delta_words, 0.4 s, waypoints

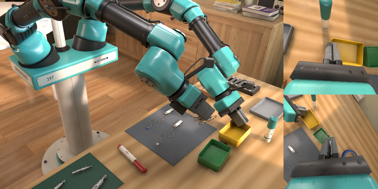R 174 418 557, 75 66 -5, 25 -34 -91, 5. L 351 569 705, 55 63 -54, -71 1 -71, 2. Camera 1367, 0 54 84, 100 0 0

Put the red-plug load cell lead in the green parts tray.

R right 0 close 1 L right 1 down 2 near 1 tipaway 1 ccw 3 tipleft 2 close 2
